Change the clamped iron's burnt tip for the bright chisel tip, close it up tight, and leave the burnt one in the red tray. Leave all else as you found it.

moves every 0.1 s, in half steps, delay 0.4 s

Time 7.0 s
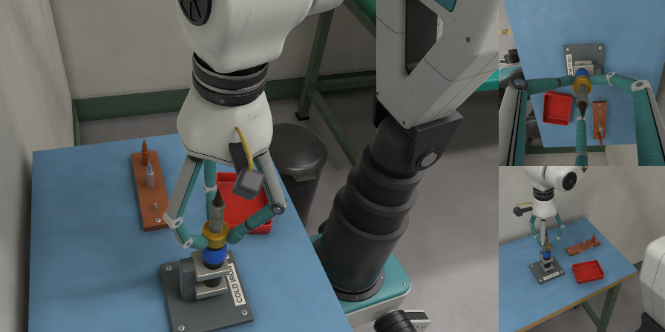C546 R502607326500600500403500523024t500482698i516510699m483508699e476513412

R502498498500360500500e482542499
R502496498500358500500
R502496498500358502500i478485490m525489490
R504496499500358500500e486540500
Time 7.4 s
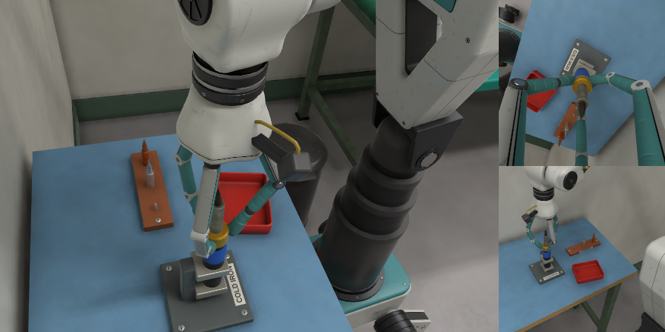C546 R502607326500600500406500465024t500482698i516510699m483509699e474518412

R504496499502358500500
R504496499502356500500
R504496499502356500500e493532495
R504496499500356500500
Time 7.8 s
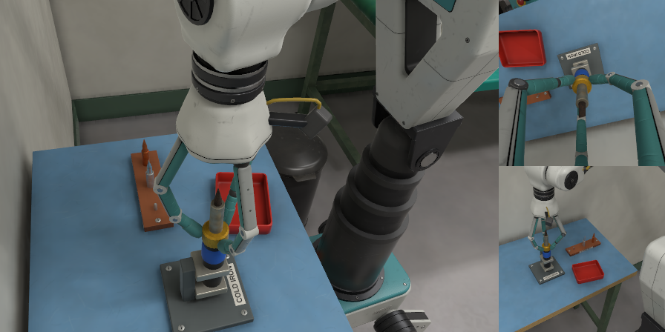C546 R502607326500600500460500408024t500482698i516509699m483509699e471525412

R504496499500358500500
R504496499500358500500e492532501
R504496499500358500500
R504496499500356502500
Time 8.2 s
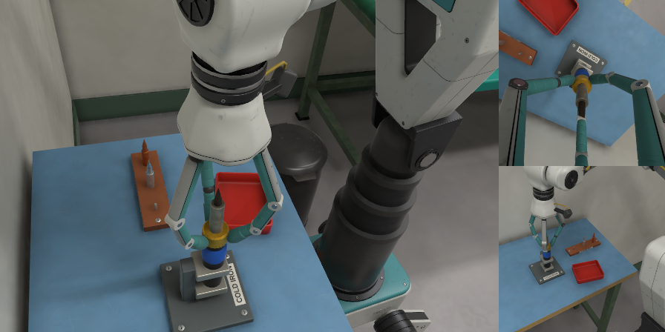C546 R502606326500600500540500408024t500482698i516509699m484509699e469531412

R504496499500356502500e497524495
R504496499500356502500
R504496499502356500500
R504496499502358500500
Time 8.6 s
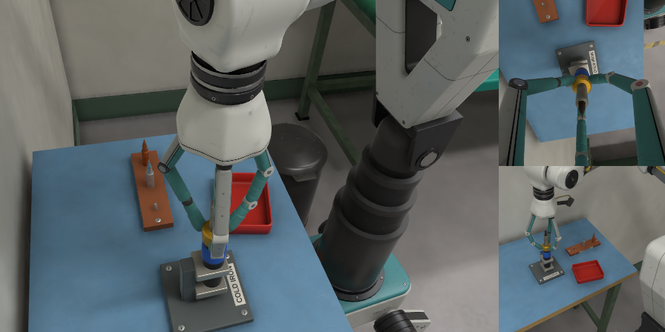C546 R502606326500600500594500466024t500481698i516509699m484508699e468536411

R502496498502358500500e499520496
R504496499500358500500
R504496499500356500500
R504496499500356500500
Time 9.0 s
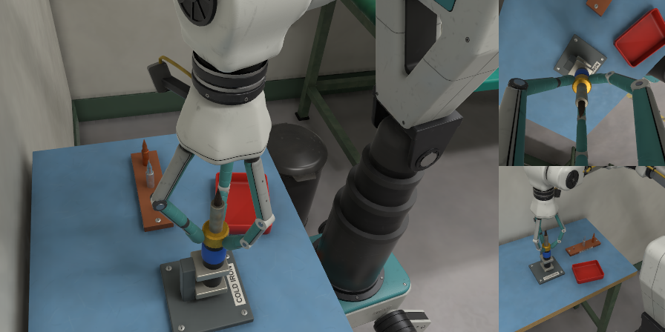C546 R502606326500600500589500546024t500481698i517508699m484509699e467541411

R502496500500364500500e498518500
R502496498500402500500
hold
hold
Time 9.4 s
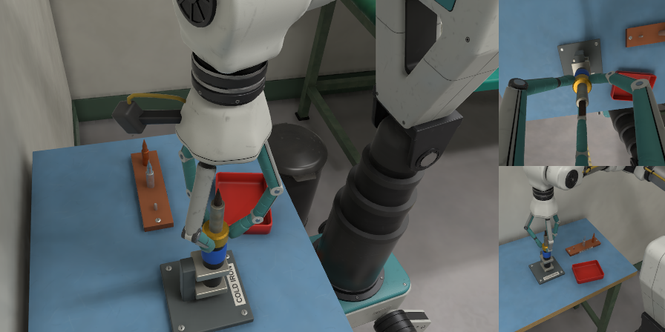C546 R502606326500600500528500596024t500482698i517509699m484509699e467545410

hold
hold
hold
R502496498500504500500t500508498i488493496m512494496
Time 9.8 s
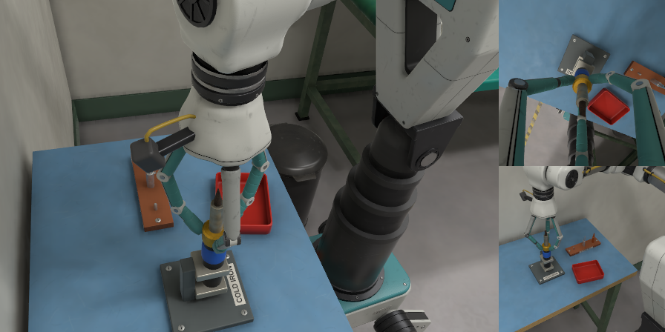C546 R502606326500600500476500597024t500482698i517509699m484509699e467547410

R502498498500518500500t500499500i500500501m500500501
R502498498500558502500i501500500m499500500
R502498500500602502500t500498500i501501500m499500500
R504498501500632500500t500498500i501501499m499500499e499482508
R504498501498646500500t500498500i501502500m498500500
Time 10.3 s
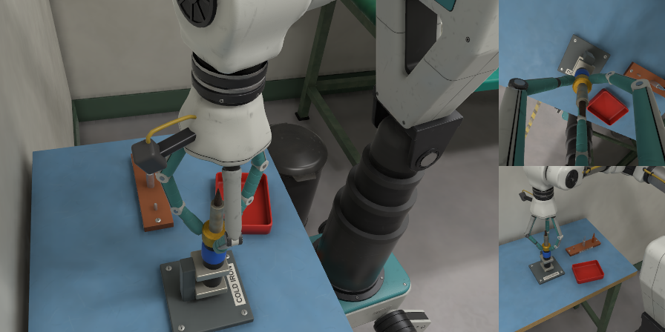C546 R502606326500600500475500597025t500482698i517509699m484509699e467547410

R504498499498650500500t500498500i502501500m498501500
R502500498500652500500t500499500i501501500e501476506
R502498498500652500500i501501500m498501500
R502498498500652500500t500499501i501501500m498501500
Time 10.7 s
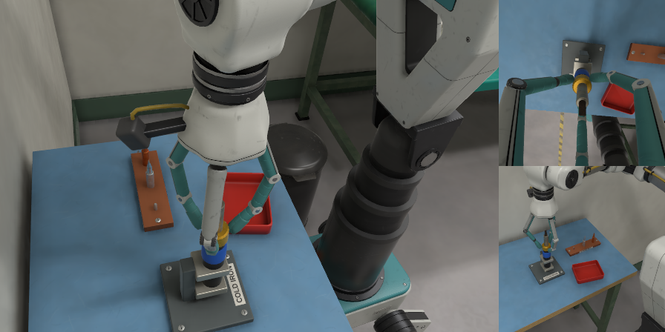C546 R502606326500600500522500598030t500479698i519510699m482511699e467545410

R502498500500652500500t500498501i501501500e503474505
R502498500500652500500i501501500
R502498500500654500500
R502498498500654500500t500499500e505468505
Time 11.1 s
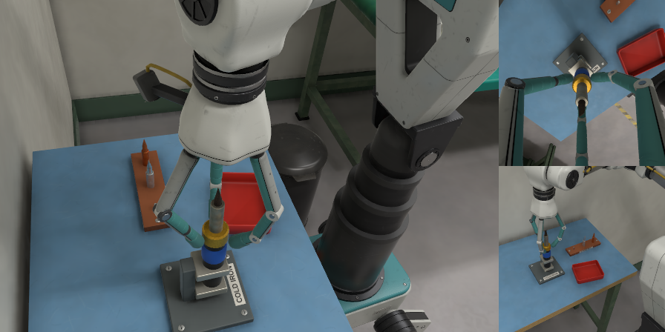C546 R502606326500600500588500547033t500477699i521511699m480511699e467541411

R502500498500654500500
R502498498500652500500
R502498498500652500500e508468503
R502498498498652500500
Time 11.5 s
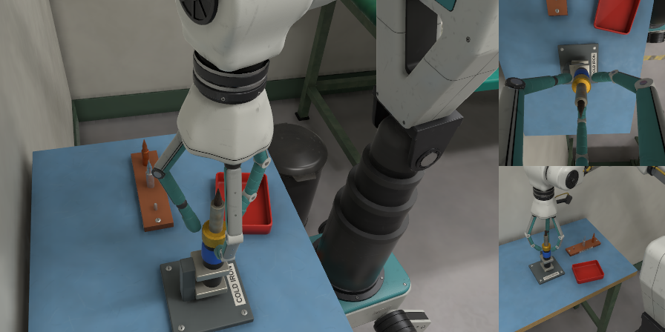C546 R502606326500600500593500463037t500475699i522512699m479512700e468537411

R504498501500652500500
R504498501500652500500e510462503
R502498500500652500500
R502498498500652500500
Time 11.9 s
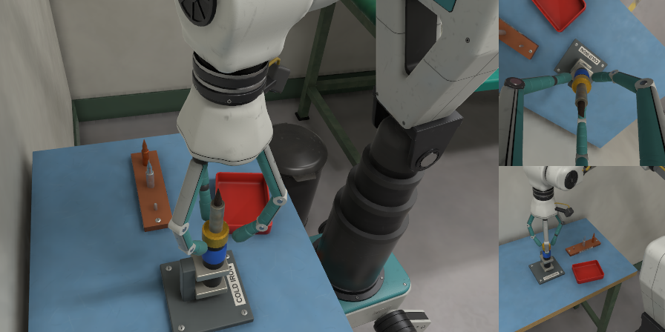C546 R502606326500600500531500405037t500475699i522512699m479512700e469531412

R502498498498652500500e516458504
R502498498500652500500
R502498498500654502500
R504498499500654502500e525452498
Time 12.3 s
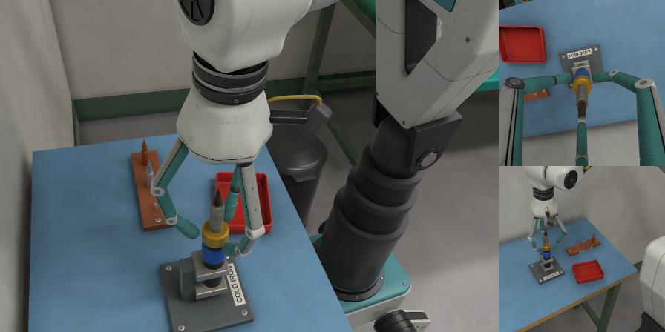C546 R502606326500600500447500415037t500475699i522512699m479512700e471525412

R504498501500652500500
R502498498498644500500
R502498498498604500500e521466497
R502498498500558500500
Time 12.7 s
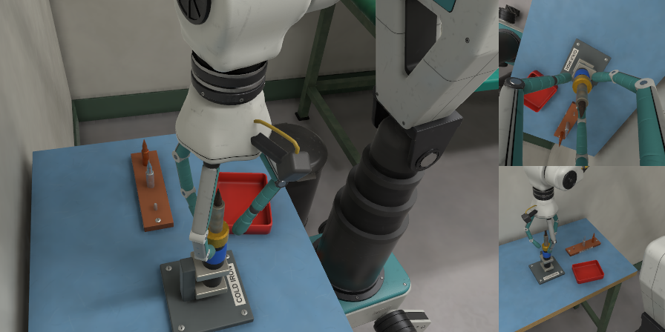C546 R502606326500600500401500486037t500475699i522512699m478512700e474518412

hold
R502498500
hold
hold
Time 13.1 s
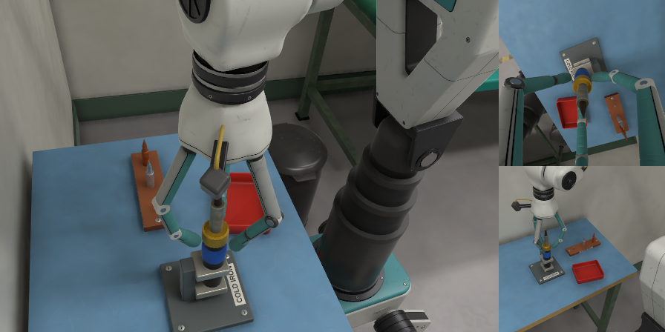C546 R502606326500600500421500561037t500475699i522512699m478512700e478510412

R502500500500498502500t500505500i496498500m504498500
R502500500500496502500
R502500500500490500500t500505500i496498500m504498500
R502498498500484500500t500504500i496498500m504498500
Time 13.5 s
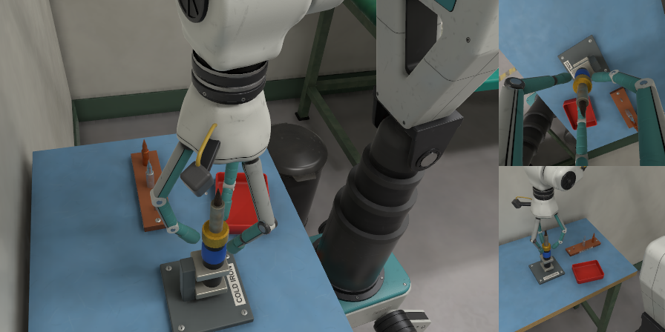C546 R502606326500600500427500569037t500475699i522512699m478512700e479509412

R502498498500466500500t500506498i492496498m507496498
R502498498500444500500t500510496i487492495m512493495
R502498500500410500500t500511496i486491494m515492494
R502498500500380500500t500511496i486490494m516492494e475544502
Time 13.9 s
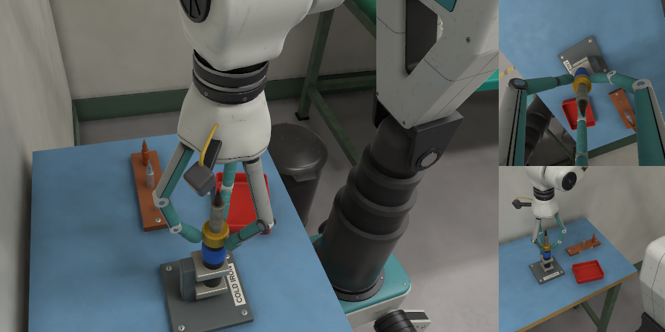C546 R502606327500600500425500566029t500479700i519511700m482510700e479509412

R502498500500360500500t500511497
R502496498502352500500m515493495e478546501
R502498498502350500500
R504498499500348500500
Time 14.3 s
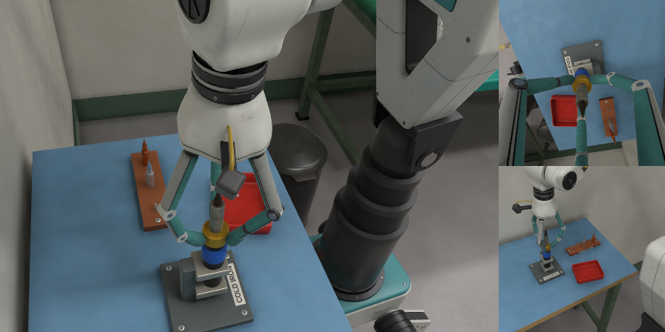C546 R502606326500600500406500535025t500481699i516510699m484509699e477512412

R504496499500348500500t500512496i485489494m516492494e480542501
R502498500500348500500
R502496498500348500500
R502496498500348500500e488538498
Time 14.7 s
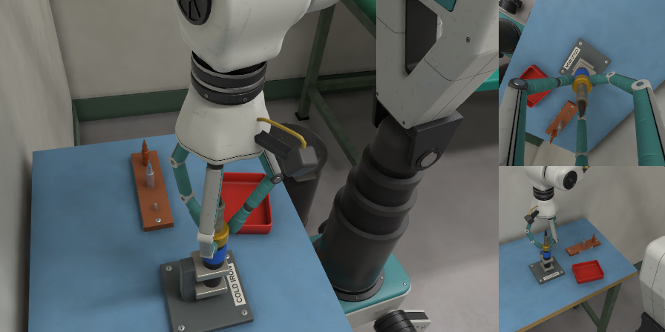C546 R502606326500600500411500454025t500481699i516510699m484509699e473520412

R504496499500348500500
R504496499500348502500
R504498499500348502500e493534495
R504498501502348502500t500513497i484489494m518491494
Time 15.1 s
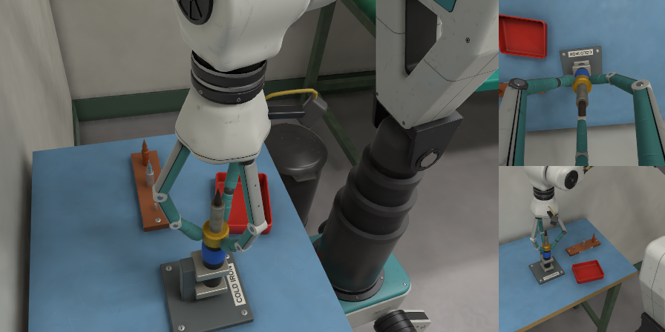C546 R502606326500600500478500403025t500481698i516510699m484509699e470527412

R504496501502348500500t500513496i483488493m519490493
R504496501502348500500e495532495
R502496500502348500500t500514495i483487492m521490492
R502498500500348500500t500516495i481486492m523489491
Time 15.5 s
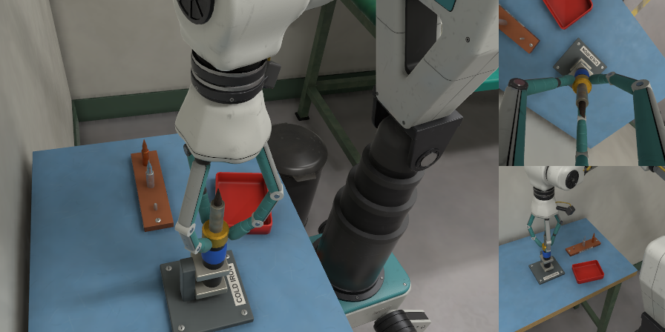C546 R502606326500600499560500420025t500481698i516510699m484509699e468533412

R502496500500348500500e496526497
R502496500500348500500m522489491
R502496500500348502500
R504496501500346502500e499520496
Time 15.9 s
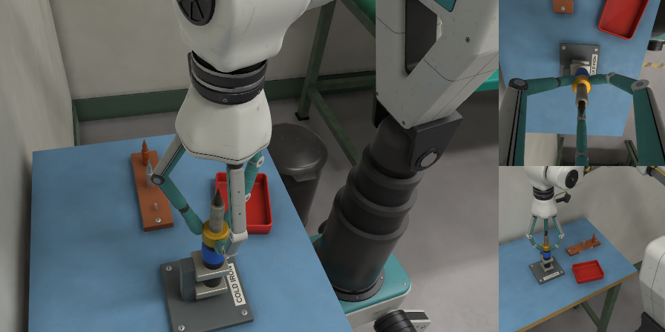C546 R502606326500600500600500494025t500481698i516510699m484509699e468538411

R502496500500346502500
R502496500500356500500
R502496500500396500500
hold
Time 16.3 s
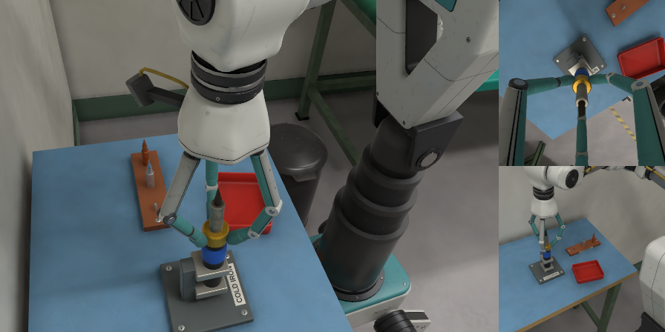C546 R502606326500600500569500572025t500481699i516509699m484509699e467543411

hold
hold
hold
hold
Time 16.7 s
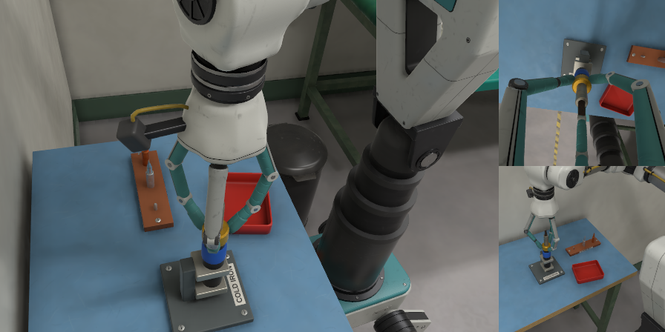C546 R502606326500600500503500600024t500481699i516509699m484509699e467546410

R502498498500504500500t500508497i490493496m511494496
R502498498500518500500t500501500i500500501m500500501
R502498500500556500500t500499500i501500500m499500500
R502498498500596500500t500498500i501501500m499501500e502482502
R502498500500626500500t500498500i501501499m498500499
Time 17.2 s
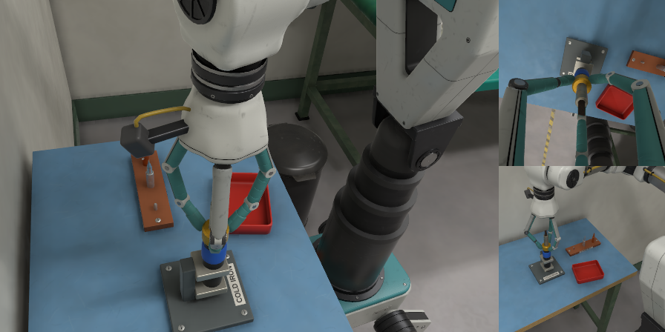C546 R502606326500600500497500600024t500481699i516509699m484509699e467547410

R504498499500640500500t500498500i502502500m498501500
R504498501500644500500m498500500
R502500498500646500500i502502500m498501500e501478504
R502498498500646500500t500498500m498501500
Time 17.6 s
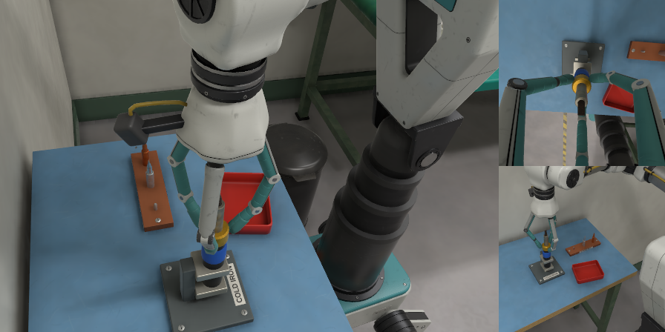C546 R502606327500600500523500597029t500479699i518509699m482511699e467546411

R502498498500646500500i502501500
R502498498500646500500m499501500e504474503
R502498498500646500500
R504498499500646500500e505466505
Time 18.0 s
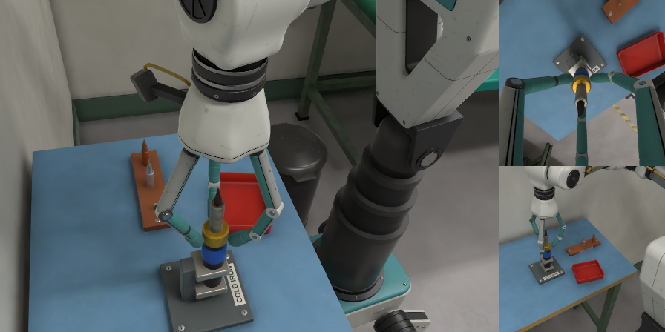C546 R502606327500600499586501551033t500477699i520511699m480511699e467542411

R502498498500646500500
R502498500500646500500
R502498498500646500500t500499501
R502498500500646500500e508470503
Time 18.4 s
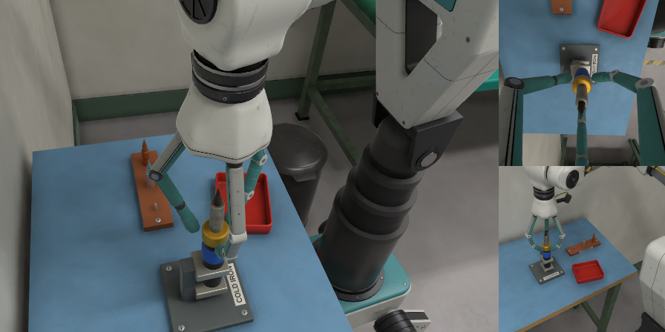C546 R502606327499600500595500470037t500475699i522512699m479512699e468538411

R504498499498646500500
R504498499498646500500e509462507
R502498498498646500500
R502498500500646500500
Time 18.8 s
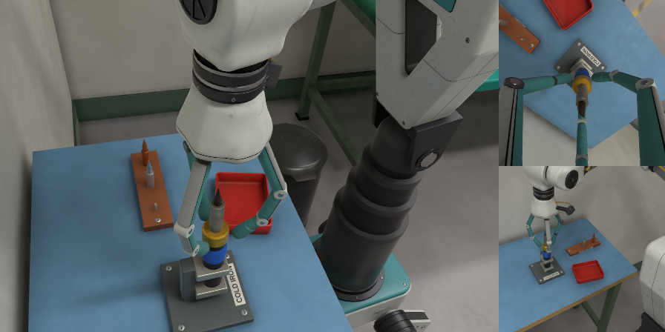C546 R502606327499600500542501409037t500475699i522512699m478513699e469532412

R502498500500646500500e514462502
R502498498500646500500
R502498498500646500500
R502498498498646500500e520456499
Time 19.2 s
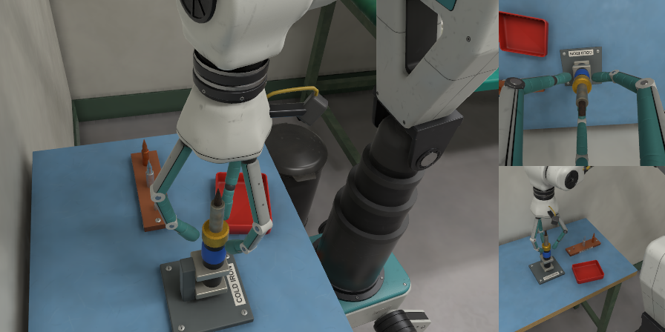C546 R502606326500600500460500408038t500474700i522512699m478513699e471526412

R504498499500646500500
R504498501500646500500
R502498498500638500500
R502500500500598500500
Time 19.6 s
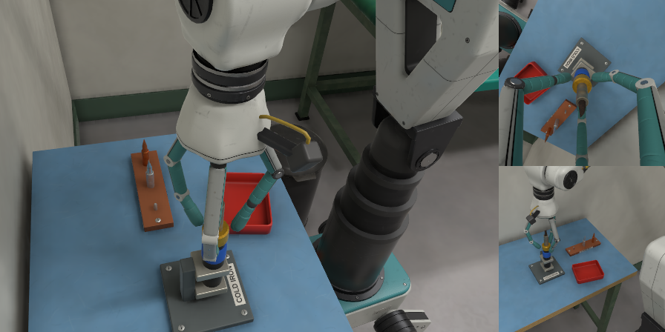C546 R502606327500600500405500468038t500474700i522512699m478513699e473520412

R502498500500554502500
hold
R502498498
hold
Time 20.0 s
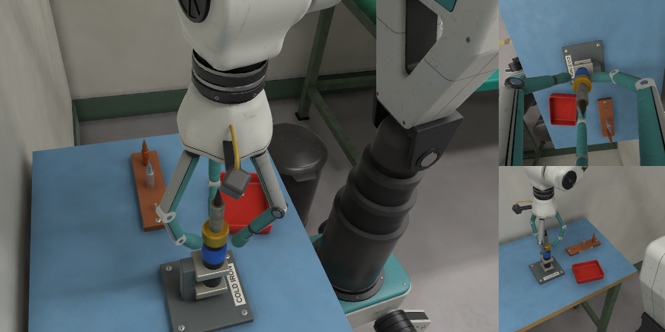C546 R502606327500600500412500548038t500474700i522512699m478513699e477512412

R502498498500500500500
Rt500506500i497499501m504498501
R504498499500498500500
R502498498500494500500t500506499i496498500m504498500e500500500
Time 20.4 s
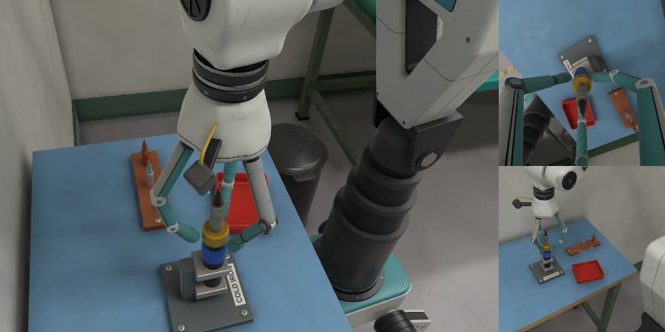C546 R502606327499600500426500567038t500474700i522512699m478513699e478510412

R502500498500488500500t500504500i495497500m504497500e500500500
R502498498500474500500t500506498i494496498m507496498
R502498498500456500500t500511497i488493496m513492495
R502498498500428500500t500513495i485491494m517491493
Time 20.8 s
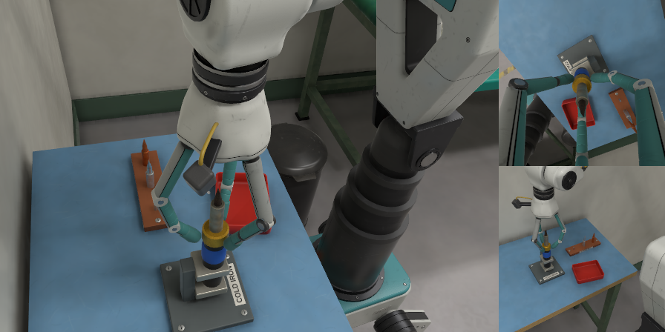C546 R502606326500600500426500567030t500479700i519511700m482511700e478510412

R502498498500394500500t500513496i486490494
R502498498500370500500i486490494m517492494e475544506
R502498500500356500500i486489494m518491493
R502498498500350500500t500513496i485489494
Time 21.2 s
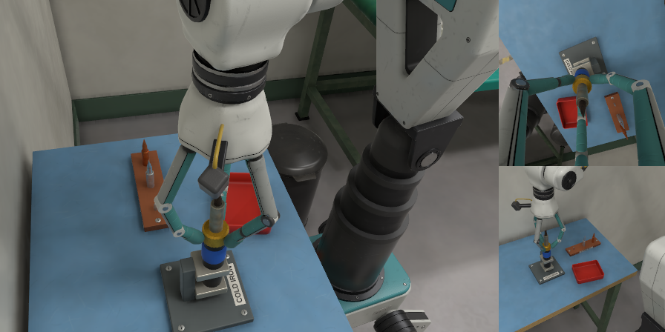C546 R502606326500600500415500553026t500481699i517511699m483509700e478511412

R502498498500348500500m518491493
R502498498500348500500m519491493e482542499
R502498498500348500500t500515495i483488493m521490492
R502496498500348500500
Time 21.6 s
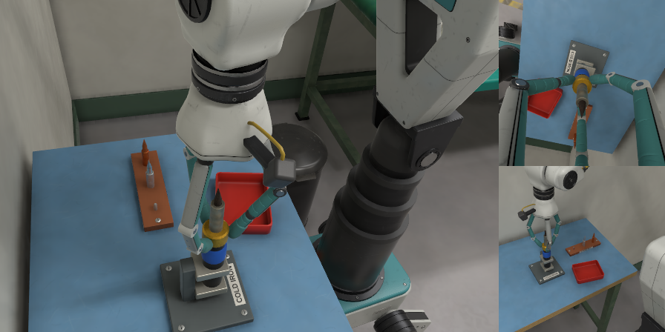C546 R502606326500600500401500483025t500482699i516510699m483509699e474517412

R502498498500348500500t500516494i482487492m522489491
R502498498500348502500t500517494i481486492m523489491e488540498
R504496499500348502500
R504496499500348502500
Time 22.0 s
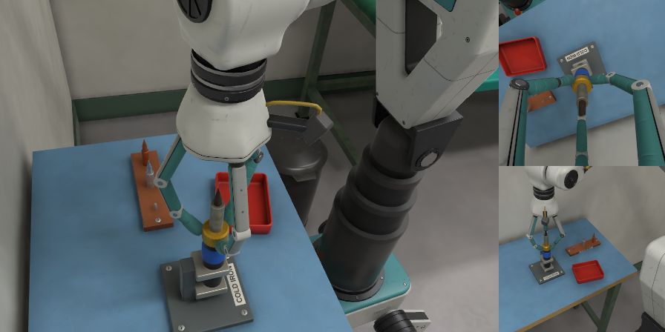C546 R502606327500600500449500414025t500482699i516510699m484509699e471525412

R504496499500348500500e492534499
R504496499500348500500
R504496499502348500500
R504498499502348502500e497526493
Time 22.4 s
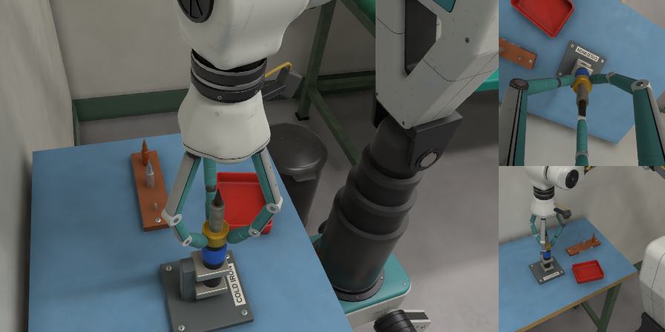C546 R502606326500600500533500406024t500482699i516510699m484509699e469532412

R504498499500348502500
R504496499500348500500
R504496501500348500500e496526497
R504496499500346500500
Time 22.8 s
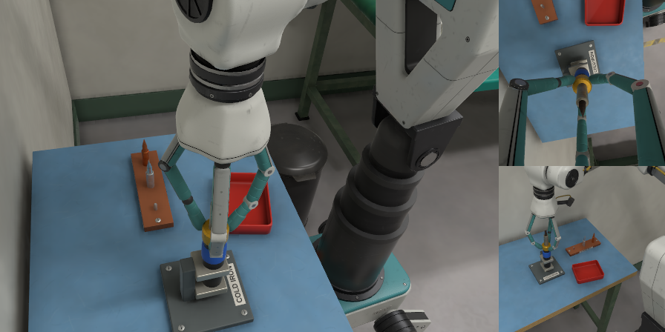C546 R502606326500600500593500464024t500482699i516510699m484509699e468537412

R504496501500346502500
R504496501500348502500
R504496501500348500500e498520498
R504496501500374500500
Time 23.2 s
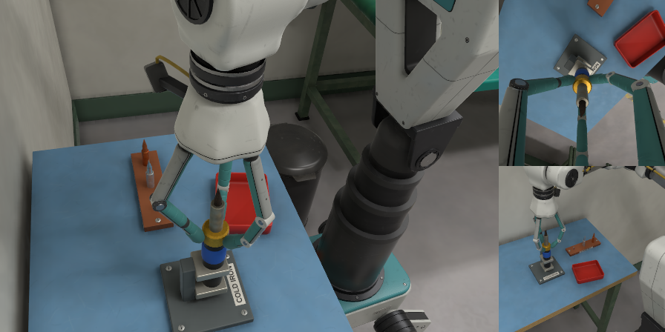C546 R502606326500600500588500548024t500482699i517509699m484510699e467542411

R502496500500420500500
hold
hold
hold
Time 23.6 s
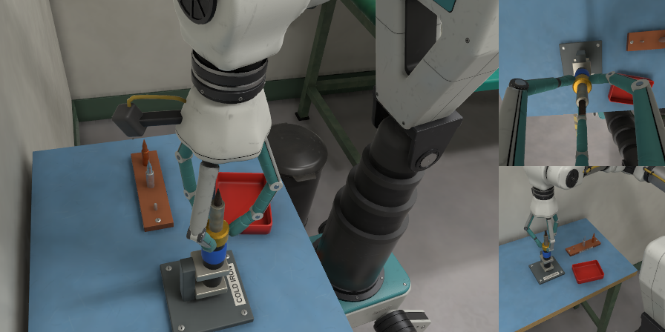C546 R502606326500600500520500598024t500482699i517509699m484510699e467546410

hold
R502498500500506500500t500512496i484490494m517491494
R502498500500518500500t500504499i495497498m506497498
R502498500500556500500t500499500i501500500m499500500
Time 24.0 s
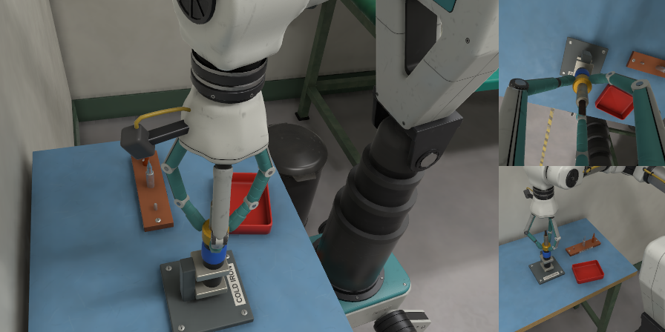C546 R502606326500600500496500600024t500482699i517509699m484510699e467547410

R502498498500596500500t500499500i501501500m499501500
R502498498500626500500t500499500i501501500m498501500e502480502
R502498498500640500500t500499500i501502500m498501500
R504498499500646500500t500497500i502502500m497501500
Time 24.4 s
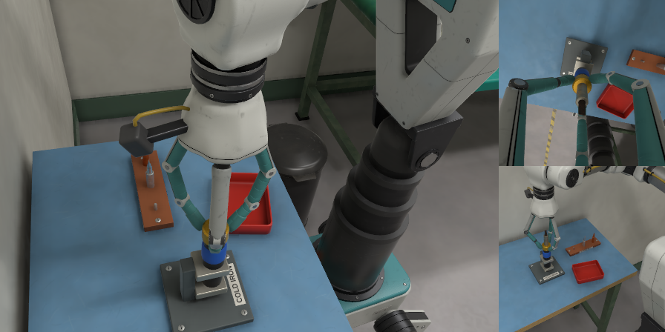C546 R502606326500600500502500600026t500481699i518509699m484510699e467547410

R504498501500646500500
R502498498500646500500e504474503
R502498498500646500500t500499500i501501500m498500500
R502498498500648500500
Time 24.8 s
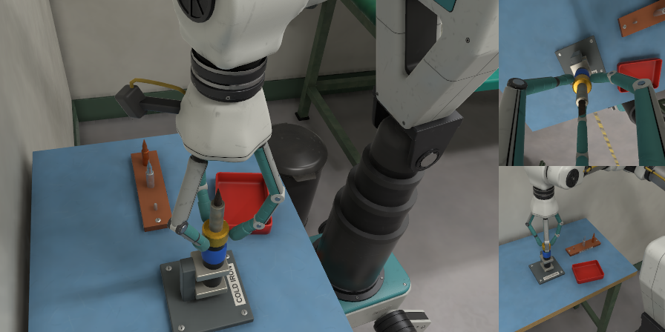C546 R502606326500600500565500576031t500479699i519511699m482512699e467544411

R502498498500648500500t500499500m499500500e503474505
R502498500500648498500
R502498498500646500500e505468505
R502498498500646500500
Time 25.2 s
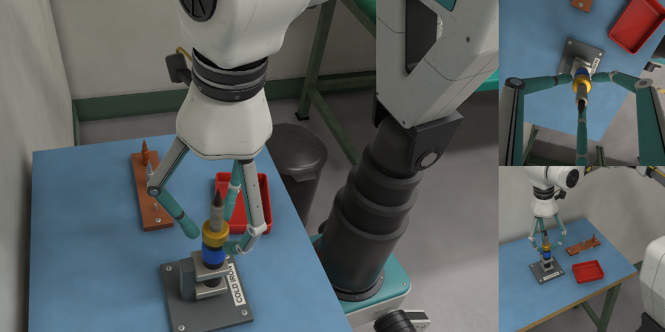C546 R502606326500600499600500502036t500476699i521512699m479512700e467540411

R504498499500646500500
R504498499500646500500e508468503
R502500500500646500500
R502498498500646500500
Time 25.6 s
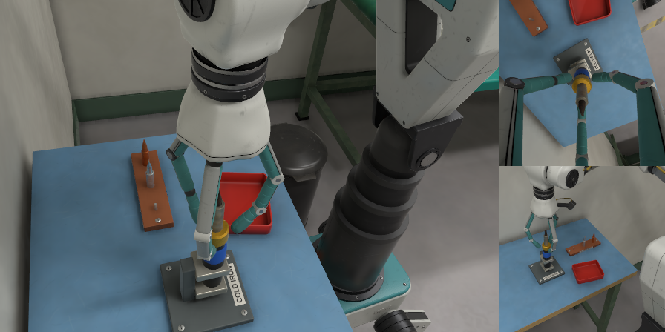C546 R502606326500600500568500427037t500475699i522512699m478512700e468536412

R502498498500648500500e510464503
R502498498500648500500
R502498500500646500500e514460502
R502498500498646500500
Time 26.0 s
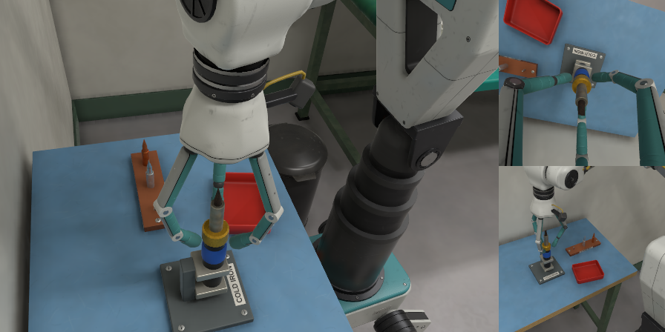C546 R502606326500600500491500400037t500475699i522512699m478512700e469530412

R502498498498646500500e515458506
R504498499500646500500
R504498499500646500500
R502498498500646500500e524452501
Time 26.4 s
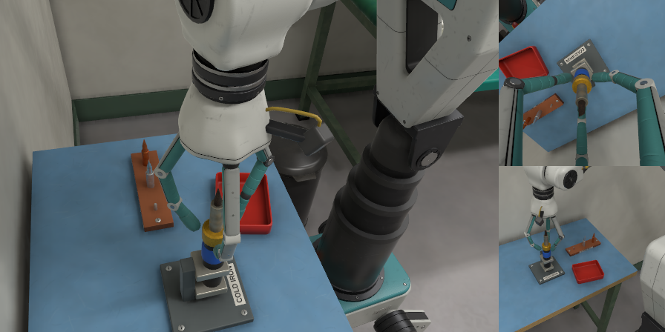C546 R502606326500600500420500440037t500475699i522512699m478512700e472524412

R502498500500640500500
R502498500500600500500
R502498498500556500500
hold
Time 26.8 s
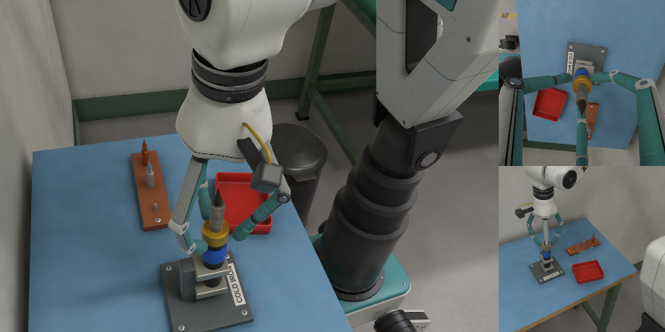C546 R502606326500600500402500519037t500475699i522512699m478512700e475517412

hold
hold
hold
R504498501500498502500t500504500i496498500m505498500
